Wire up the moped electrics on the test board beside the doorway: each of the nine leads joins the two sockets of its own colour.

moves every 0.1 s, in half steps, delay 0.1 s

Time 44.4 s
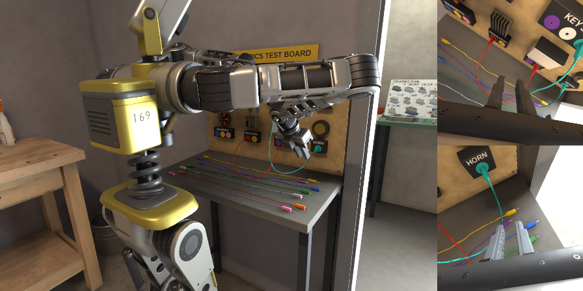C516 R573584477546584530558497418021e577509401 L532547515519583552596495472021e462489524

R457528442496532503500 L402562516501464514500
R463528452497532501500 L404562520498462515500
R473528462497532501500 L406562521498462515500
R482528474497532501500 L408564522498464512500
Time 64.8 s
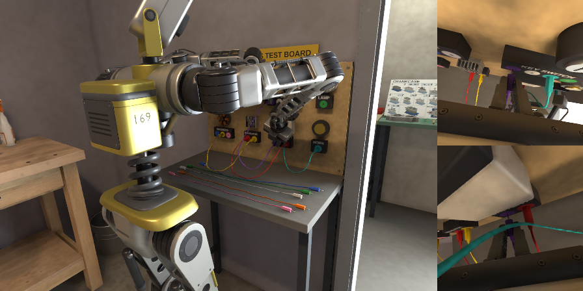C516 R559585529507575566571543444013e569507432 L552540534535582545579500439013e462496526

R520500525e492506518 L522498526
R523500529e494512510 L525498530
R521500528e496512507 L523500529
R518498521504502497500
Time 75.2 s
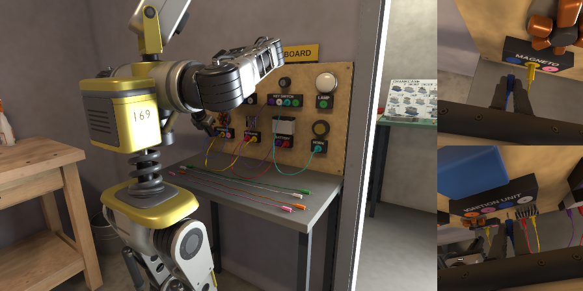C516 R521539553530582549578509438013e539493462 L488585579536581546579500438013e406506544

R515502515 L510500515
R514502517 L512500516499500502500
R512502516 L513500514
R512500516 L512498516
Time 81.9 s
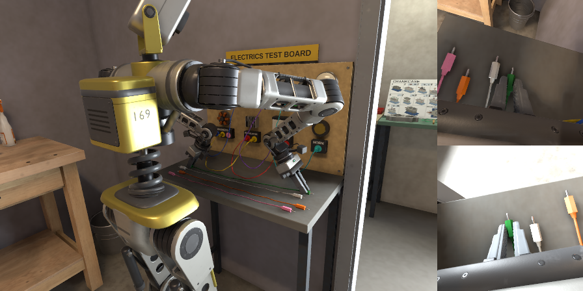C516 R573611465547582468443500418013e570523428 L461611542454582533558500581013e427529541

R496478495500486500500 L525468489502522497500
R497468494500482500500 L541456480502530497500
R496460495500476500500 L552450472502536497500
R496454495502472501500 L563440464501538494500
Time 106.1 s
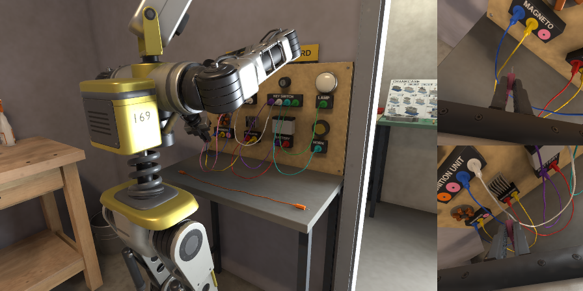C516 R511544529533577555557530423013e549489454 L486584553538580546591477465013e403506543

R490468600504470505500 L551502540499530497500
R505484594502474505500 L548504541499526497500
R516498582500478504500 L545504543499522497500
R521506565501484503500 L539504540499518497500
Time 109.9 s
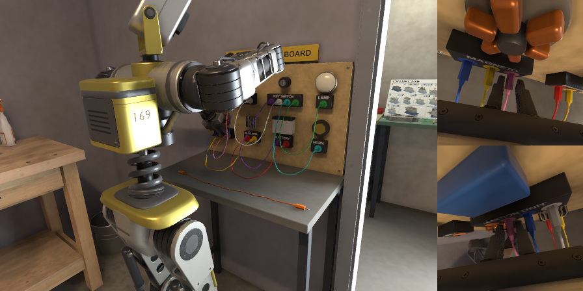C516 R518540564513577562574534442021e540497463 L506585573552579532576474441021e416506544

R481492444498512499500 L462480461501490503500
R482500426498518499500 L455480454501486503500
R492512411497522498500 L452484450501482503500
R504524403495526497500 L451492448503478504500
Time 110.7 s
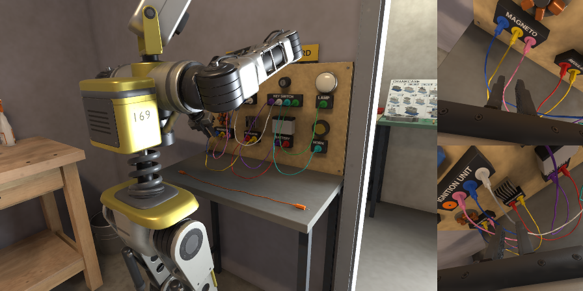C516 R517545531532579552554530421021e550490453 L488580554538580545590478462021e403506543

R541554406492538498500 L458516456501466507500
R543556407490538497500 L459520459501464507500
R545558408490538497500 L460522461501464507500
R545558411489538499500 L461522462501464507500
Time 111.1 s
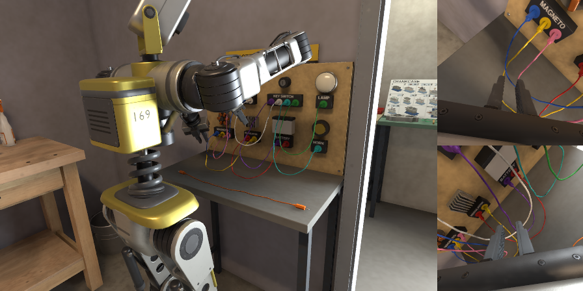C516 R525557510547581536531524408021e555492449 L479583545522581554598483486021e408509544

R546558413489538499500 L464524466501462507500
R546558413489538499500 L466526467499462506500
R544558412491536500500 L466526470499462506500
R544558412491536500500 L468526471498462508500
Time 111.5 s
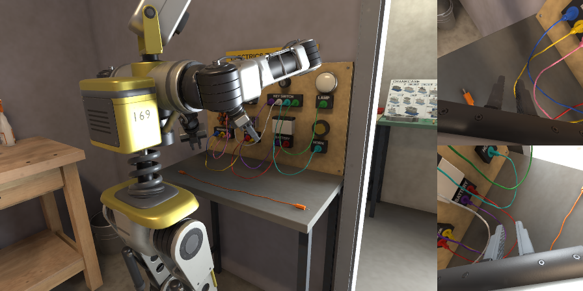C516 R535569491555582516504517401021e561498444 L471589537502582558598487514021e416515544

R546558413491538500500 L471526470498464508500
R545560415490536501500e525532464 L472526473499464506500
R543558414490536501500e525528459 L473526474497466505500e522526494
R542558416490534501500 L475526475497466505500e519522495
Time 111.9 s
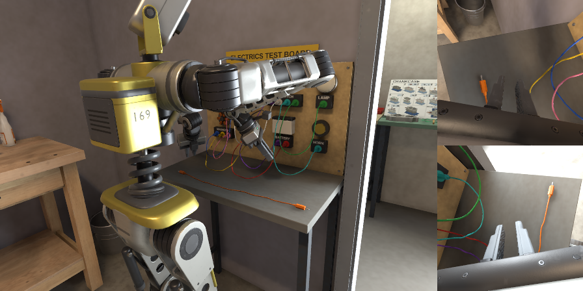C516 R546584470556582493473509404021e568507434 L463595530480582554590493544021e423523543

R542558416492532502500 L477526476497468505500
R543558419494532503500 L480524478497470505500
R539552426494528503500 L481522480495474504500
R534546434495524502500 L485520482496478503500e506510497
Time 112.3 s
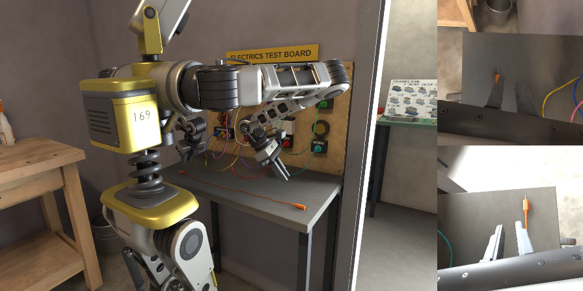C516 R554595453551582476453504412021e572512425 L459600526467582547579497562021e425527542

R526536446495520502500 L488518489498480503500e510502499
R520528461496516503500e508520465 L493514492499484502500e512496500
R510516478497508501500 L496508495
R504504493
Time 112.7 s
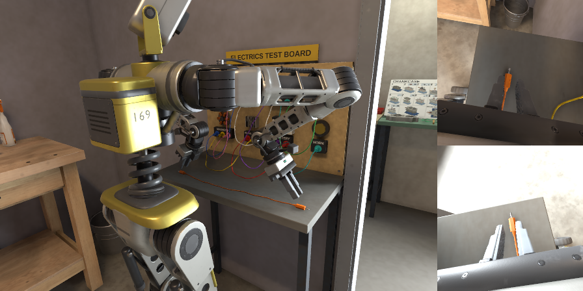C516 R560603441545582465440500420021e575517416 L456604523458582539568500573021e427528541

hold
L500500500
R500502500500502500500 L500502500
R503518499 L496518503
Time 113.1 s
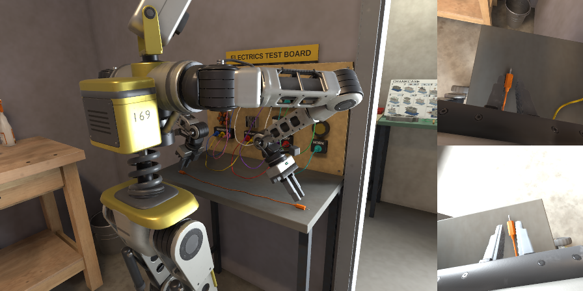C516 R561604440545582465439500421021e575517415 L456604522458582539568500573021e428528541

R504532497502502501500 L492532507499502502500
R504532497 L493532505
R501524498e497522496 L498524503
R500514500e498522492 L500514500
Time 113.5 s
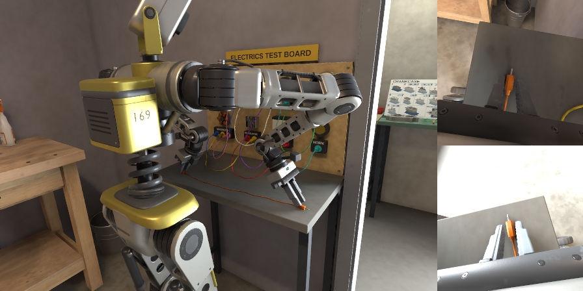C516 R561609440545582464438500422021e574520416 L455609523458582539569501573021e427530541

R500506500e499518490 L500506500
R500502500
hold
hold
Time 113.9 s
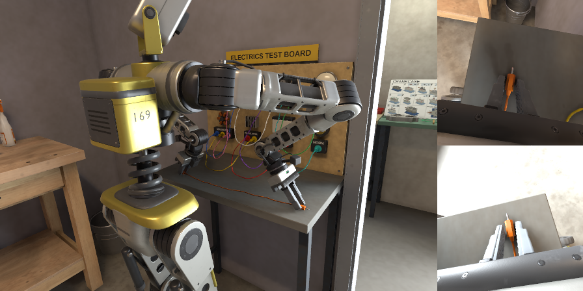C516 R561611440545582465438500422021e574524414 L455611523458582539569501573021e428531540

R500500500500500500479 L500500500501500498480
hold
hold
hold
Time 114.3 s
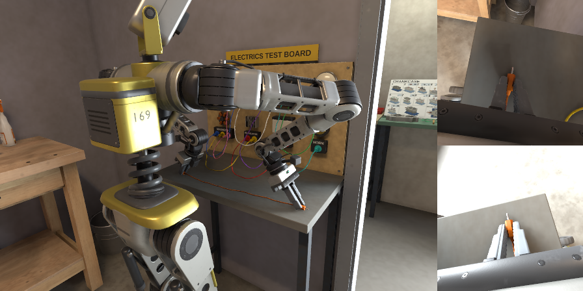C516 R561611440545582465438500422013e574524414 L455611523459582539569500573013e427531540

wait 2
R494484510501496498500 L503490506500506500500
R486468524503488495500 L506478515500510500500
R479456538506482494500 L507468520500516500500
R470450550505480496500 L508462523500520500500
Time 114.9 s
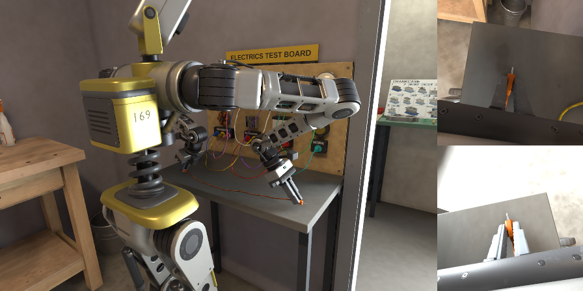C516 R559606443548582469443503418013e574522416 L456608525461582541572500569013e427530541

R464442560506476494500 L510454526501522498500
R458438571507472495500 L511450529501524498500
R457438577510470494500 L515446531501528498500
R456438579510470494500 L515444534503528499500
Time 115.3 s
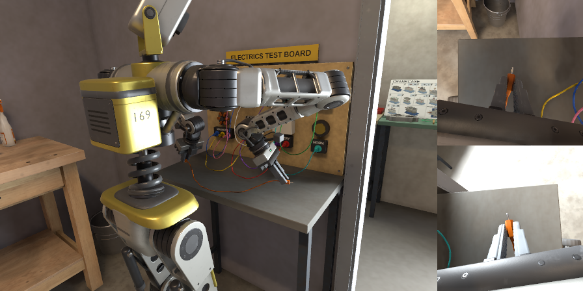C516 R551594457556581483459509409013e572518425 L458598531470582548584499555013e423522543

R453438579510468494500 L514442536501530498500
R452436581511466497500 L516440537501532498500
R452438581511466497500 L516438537501532498500
R452438581513466498500 L519438536501532498500
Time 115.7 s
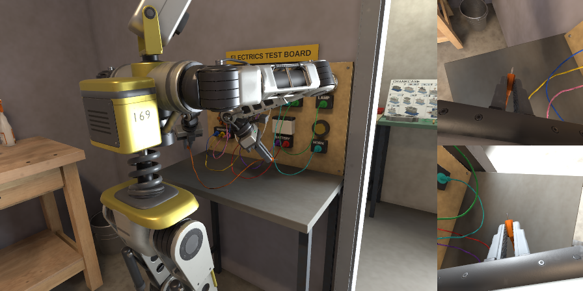C516 R541580475560580504483518403013e567511437 L462585539483582554594497534013e416512544

R451438583513464498500 L518438538501532498500
R451440583513464498500 L518436538501532498500
R449440584513464501500 L520436539501532498500
R449440584512464502500 L520438539501532498500
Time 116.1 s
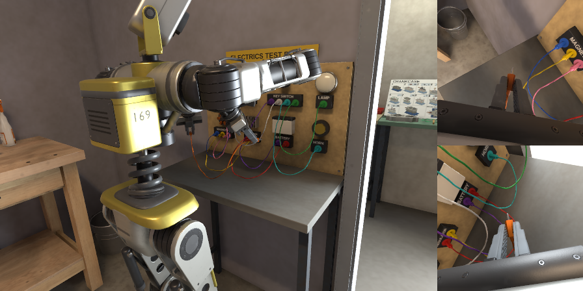C516 R531567493558577527509527404013e561503446 L466571547498582557599496510013e406503543

R450440585512464502500 L520440539499534497500
R450442585514464503500 L521440539499534497500
R449442586513464505500 L521442539501532498500e465480485
R451444587511466504500 L523446540501532498500
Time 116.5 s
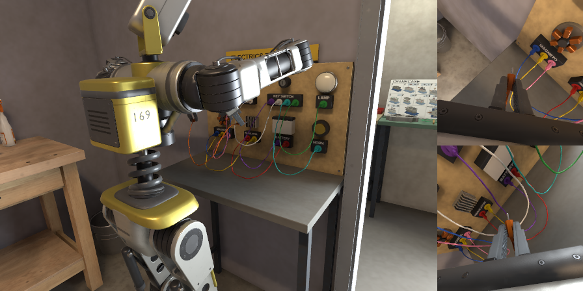C516 R519554511546575548534536413013e556496450 L470558556513582555599494486013e395498540

R453448588510466506500 L525450541499532497500
R454450591510466506500 L525454541499530497500
R459454594508468507500 L527460542501528498500
R465462595508470507500 L528464543501528498500
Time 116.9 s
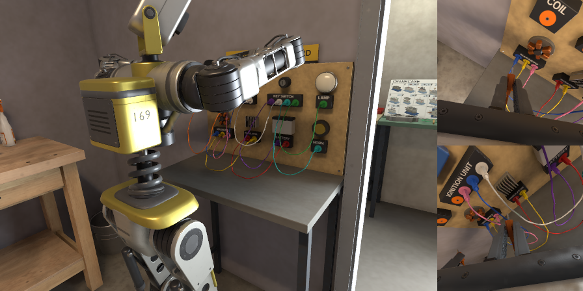C516 R509542531529572563553543427013e552493453 L476547564527582551593492463013e389496538

R472474595507472508500 L528472543501526498500
R482486593505476507500 L528480543500524500500
R495500587503478506500 L530486540500520500500
R509512578502482505500 L530490537498518499500
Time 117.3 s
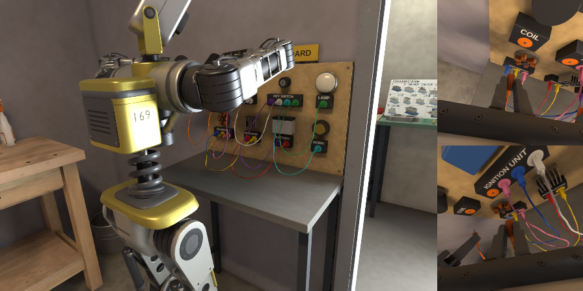C516 R504537552512571570564549440013e546495458 L482541574537582545584491447013e390495538

R519514564500488504500 L526494531500514500500
R519512547499492502500 L521496523501510498500e520492505
R514508524 L512498511501506498500
hold
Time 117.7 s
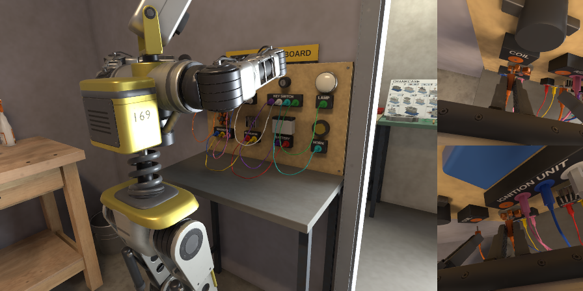C516 R508539564504571570568550446013e541501463 L487540580541582540578491439013e395494539

R503500499500500500500
hold
R500502500
hold
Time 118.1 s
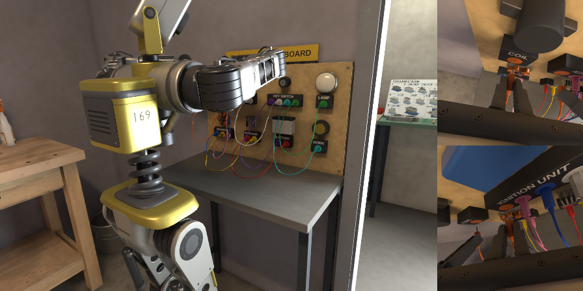C516 R508539564504571571568550446013e541501463 L487540580541581541578491439013e395494539

hold
R500500500
hold
hold
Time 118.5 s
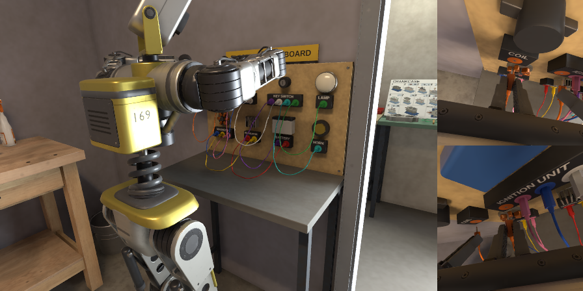C516 R508539564504571570568550446013e541501463 L487540580541582541578491439013e395494539

R505502507 L506498506499500502500
R510502515500498500500 L511498513501500503500
R511502518 L513500514
R510502515 L511500513
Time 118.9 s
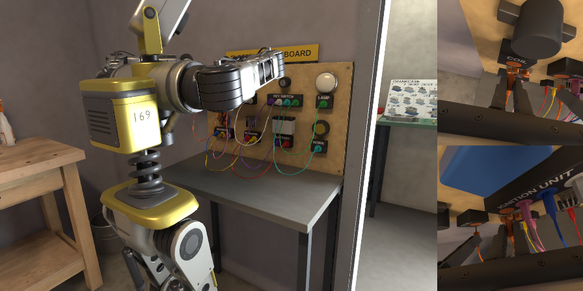C516 R509540566503571570568550446013e540501463 L489540582540582541579492439013e397494540

R512500516 L512500516
R517498519 L514500519
R522500526 L519500527
R525500530 L522500531
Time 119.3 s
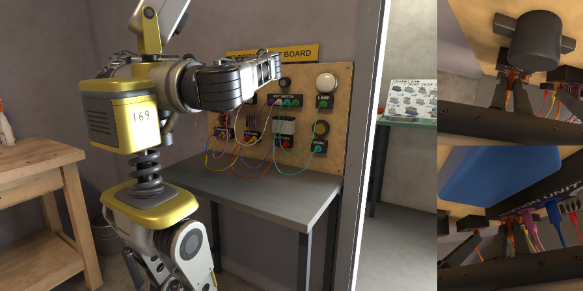C516 R511540569502572570568550446013e538502464 L491540584540582540579492439013e400494541

R525500530 L521500528
R518500521 L515500522
R509500509 L506500510
R501500498 L498500499
